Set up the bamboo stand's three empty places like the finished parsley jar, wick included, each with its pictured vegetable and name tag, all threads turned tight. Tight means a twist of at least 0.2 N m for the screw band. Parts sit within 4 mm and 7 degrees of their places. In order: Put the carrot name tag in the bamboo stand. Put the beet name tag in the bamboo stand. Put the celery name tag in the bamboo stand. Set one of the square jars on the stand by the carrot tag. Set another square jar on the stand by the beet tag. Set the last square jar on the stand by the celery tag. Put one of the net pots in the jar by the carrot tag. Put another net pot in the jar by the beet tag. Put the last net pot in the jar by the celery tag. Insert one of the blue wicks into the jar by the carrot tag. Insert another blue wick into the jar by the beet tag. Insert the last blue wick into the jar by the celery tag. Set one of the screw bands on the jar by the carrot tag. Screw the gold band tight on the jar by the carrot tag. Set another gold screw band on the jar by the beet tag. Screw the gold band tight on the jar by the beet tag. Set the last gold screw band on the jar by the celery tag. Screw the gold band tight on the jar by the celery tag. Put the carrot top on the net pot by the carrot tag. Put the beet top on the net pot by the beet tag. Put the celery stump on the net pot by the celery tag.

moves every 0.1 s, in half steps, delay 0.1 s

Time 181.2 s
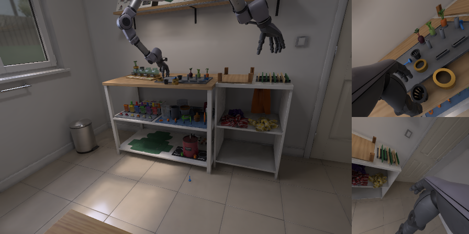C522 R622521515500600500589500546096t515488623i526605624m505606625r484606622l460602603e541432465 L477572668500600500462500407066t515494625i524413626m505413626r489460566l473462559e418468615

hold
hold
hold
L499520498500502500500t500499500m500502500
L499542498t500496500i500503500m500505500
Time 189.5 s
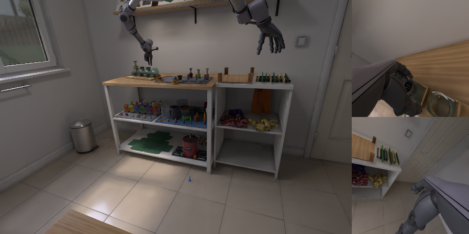C522 R622521515500600500589500546096t515488623i526605624m505606625r484606622l460602603e541433466 L437553750499600500527501404064t515493624i524413626m505413626r489460566l473463559e405450680

L612508421499506498500
L609514423499506498500
L609522423500508500500
L607528423500508500500
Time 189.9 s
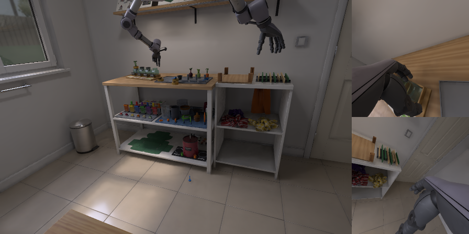C522 R622521515500600500589500546096t515488623i526605624m505606625r484606622l460602603e541433466 L460556734500600501523501403065t515493624i524413626m505413626r489460566l473463559e410462667

L607532423500506500500
L609534423499506498500
L605534424499506498500
L607534423500508500500
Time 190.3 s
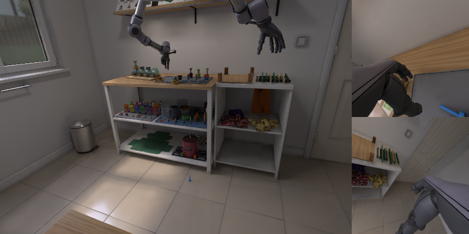C522 R622521515500600500589500546096t515488623i526605624m505606625r484606622l460602603e541433466 L485563716500600501518501402065t515493624i524413626m505413626r489460566l473463559e431481645

L602532426500508500500
L592528433
L570522449499504498500
L550514466
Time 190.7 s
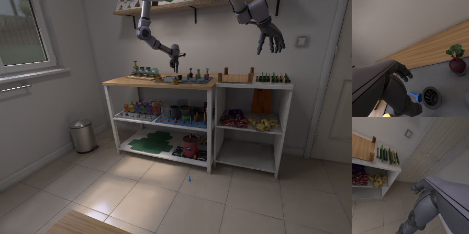C522 R622521515500600500589500546096t515488623i526605624m505606625r484606622l460602603e541433466 L503568703500600501514501401065t515493624i524413626m505413626r489460566l473463559e445486635

L521508485
hold
L500500500
hold
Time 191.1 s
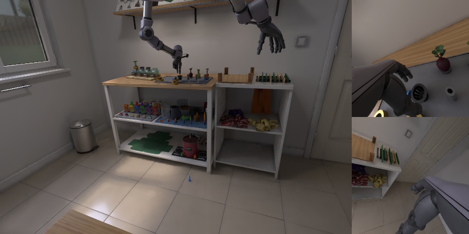C522 R622521515500600500589500546096t515488623i526605624m505606625r484606622l460602603e541433465 L507570700500600501513501401065t515493624i524413626m505413626r489460566l473463559e451487632

hold
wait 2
L500520500t500495500i500503500m500504500
L502542499498502501500t500494500i500504500m500505500
L502550499t500494500i500504500m500505500
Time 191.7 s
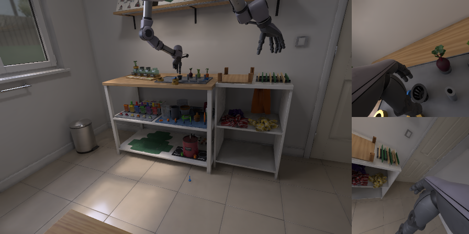C522 R622521515500600500589500546096t515488623i526605624m505606625r484606622l460602603e541432465 L507571700500600501513500401064t515492624i524414626m505413626r489460566l473463559e451487632

L500546500t500495500i500505500m500505500
L497528499t500496500i500505500m500505500
Lt500496500i500505500m500505500
L500500500t500496500i500505500m500506500
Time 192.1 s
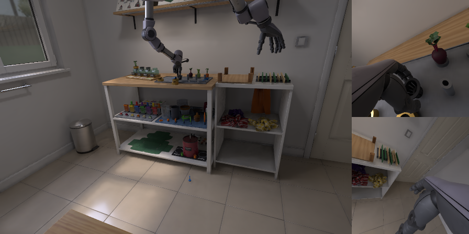C522 R622521515500600500589500546096t515488623i526605624m505606625r484606622l460602603e541433465 L507580700500600500512500401050t515485624i523420626m505420626r489460566l473463559e455488635

Lt500496500i500505500m500506500
Lt500496500i500505500m500506500
Lt500496500i499505500m500506500
Lt500496500i499506500m500506500
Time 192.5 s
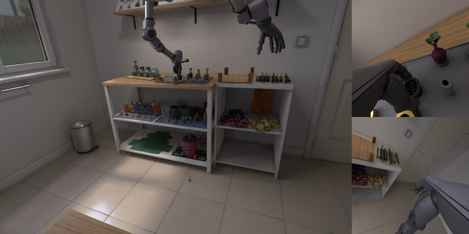C522 R622521515500600500589500546096t515488623i526605624m505606625r484606622l460602603e541433465 L507580700500600500512500401037t515480624i523427626m505429626r489460566l473463559e455488635

Lt500496500i499506500m500506500
Lt500501500i500500499m500506500
Lt500496499i500503499m500502499
Lt501491498i500504499m500502498r500500498l500500498
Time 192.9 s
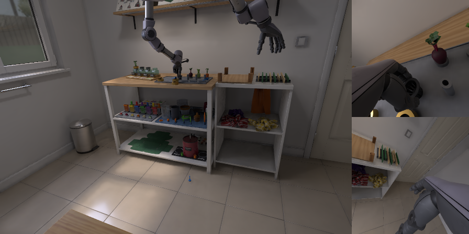C522 R622521515500600500589500546096t515488623i526605624m505606625r484606622l460602603e541432465 L507580700500600500512500401034t515481625i523430625m505434626r489460566l473463559e455488635

Lt501489498i500505499m500502498r500500497
Lm500503498r500500497l500500497
Li500505499m500504499r500500497
L500498500t501492499r500500497l500500498
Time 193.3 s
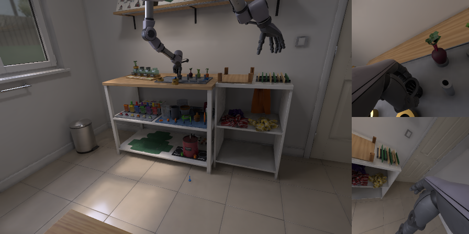C522 R622521515500600500589500546096t515488623i526605624m505606625r484606622l460602603e541432465 L507580700500600500512500401031t515478624i523430625m505434625r489460563l473463557e455488635

L499484503r500500497l500500498
L494468505
L480458514501498502500r500499497l500499498
L465456524501496502500
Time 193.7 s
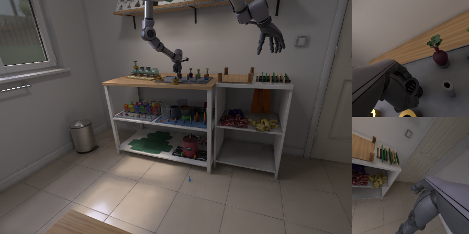C522 R622521515500600500589500546096t515488623i526605624m505606625r484606622l460602603e541432465 L507576700500600500512500401031t515478624i523430625m505434625r489460560l473463554e451487634

L446458539500496500500
L429462550500494500500m500503499r500499498l500499498
L413462562500492500500
L404462571500492500500
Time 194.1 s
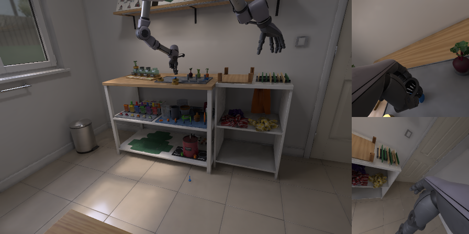C522 R622521515500600500589500546096t515488623i526605624m505606625r484606622l460602603e541432465 L494567709500600500516500401031t515478624i523430625m505434625r488458557l473461552e438484640

L397460575500492500500
L397460572501492502500r500499500l500499499
L397460572501492502500
L397460575501492502500
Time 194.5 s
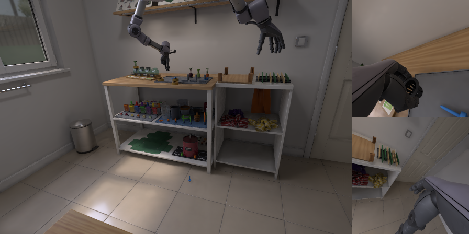C522 R622521515500600500589500546096t515488623i526605624m505606625r484606622l460602603e541432465 L474559724499600500522500402031t515478624i523430625m505434625r488457556l472460551e419473656

L400462573500492500500
L408468567500492500500
L426480553501492502500
L444492540501494502500
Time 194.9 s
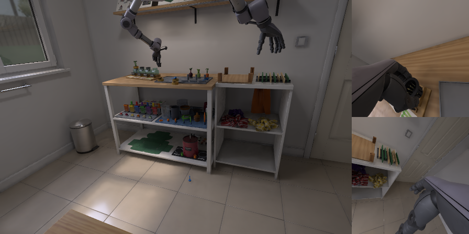C522 R622521515500600500589500546096t515488623i526605624m505606625r484606622l460602603e541432465 L456552737500600500527500404031t515478624i523430625m505434625r488457556l472460550e408460670

L463502525
L473510518500498500500
L487508509
hold
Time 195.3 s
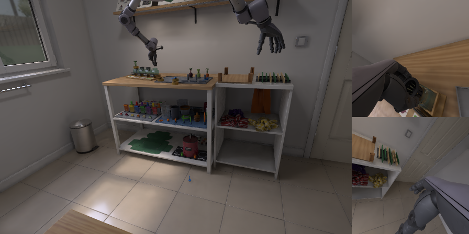C522 R622521515500600500589500546096t515488623i526605624m505606625r484606622l460602603e541432465 L446552743499600500530500404031t515478624i523430625m505434625r488457556l472460550e406454676

hold
hold
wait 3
L498514501
L496526500
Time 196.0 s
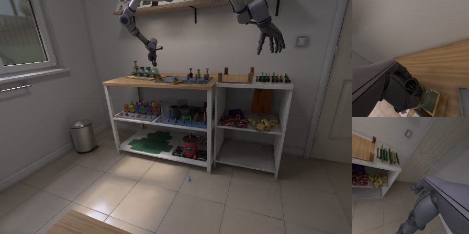C522 R622521515500600500589500546096t515488623i526605624m505606625r484606622l460602603e541432465 L446553744499600500530500405031t515478624i523430625m505434625r488457556l472460550e407455675

L496532497
L499528498t500494499m500502499
L500518500t500498500i500501500m500501500
L501508502501500497500t500501500i500499500m500499500
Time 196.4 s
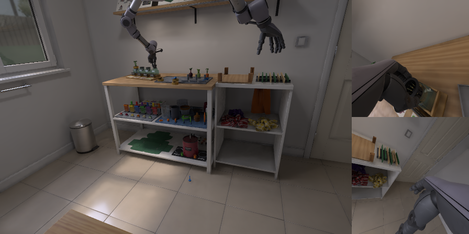C522 R622521515500600500589500546096t515488623i526605624m505606625r484606622l460602603e541433466 L445558744499600500530500405031t515478624i523430625m505434625r488457556l472460550e409459672

hold
Li500499500m500498500
Lt500501500i500498500
Lt500502500i500497500m500495501
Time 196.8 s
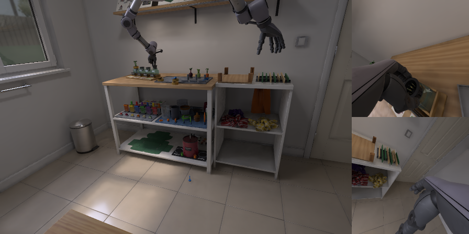C522 R622521515500600500589500546096t515488623i526605624m505606625r484606622l460602603e541433466 L446559744500600500530500405034t515480624i523429625m505434625r488457556l472460550e410460672

Lt500502500m500495501
Li500499500m500494501
Lt501500500
Li500499500m500495502
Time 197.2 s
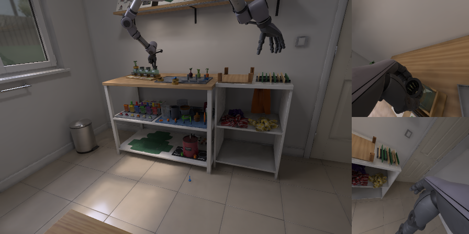C522 R622521515500600500589500546096t515488623i526605624m505606625r484606622l460602603e541433465 L446559744500600500530500405039t515482624i523426625m505431624r488457556l472460550e410460672

Lt500501500i500498500m500491502r500501504l500501503
L499504498t499500500m500489502r500501505l500501504
Lt500503500i500496500m500486501r500501505l500501504
L500506500t500501500i500499500m500495500r500501505l500501504
